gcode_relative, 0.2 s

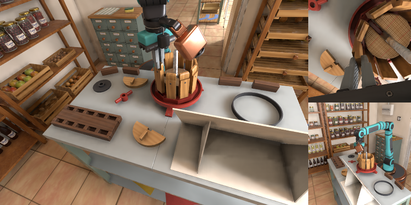R 723 -87 211, 0 0 -100, -49 87 -1, 8. Camera 1179 -123 508, -68 0 -74, 11 99 -10

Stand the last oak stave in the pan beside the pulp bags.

G91 G1 X-0.5 Y0.4 Z0.4 A0.0 B0.0 C0.0 S0.0
